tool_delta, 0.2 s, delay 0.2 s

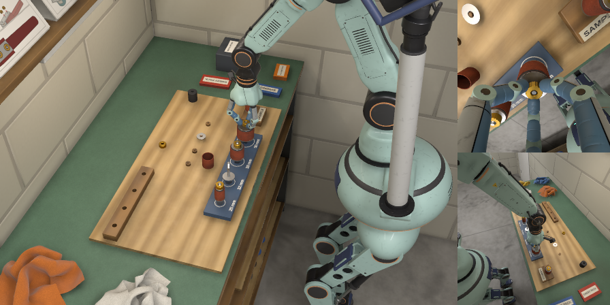R 52 1156 1348, 0 100 0, 100 0 0, 18, tips 0 -16 146, 15 9 145, -15 9 146. Base. Camera 1268, 0 69 72, 100 0 0

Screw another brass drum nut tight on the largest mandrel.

R501500501500500511501t500499500i501500500m499500500 B500500500
